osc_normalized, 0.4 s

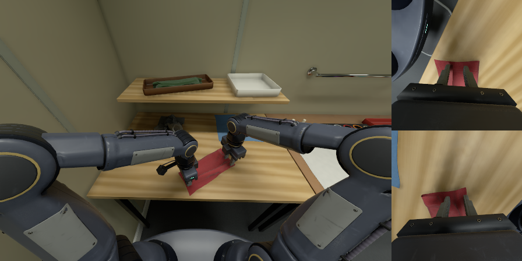R 424 -160 25, 0 0 -100, -90 -43 0, 32. L 327 36 25, 0 0 -100, 90 43 0, 32. Base. Head 0 42. Camera 56 -1 549, 74 0 -67, 0 -100 0

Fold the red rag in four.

[-0.020, 0.011, 0.114, 0.019, -0.001, -0.262, 0.41, 0.053, -0.008, 0.114, -0.014, 0.001, -0.259, 0.41, 0.000, 0.000, 0.000, 0.000, 0.000]
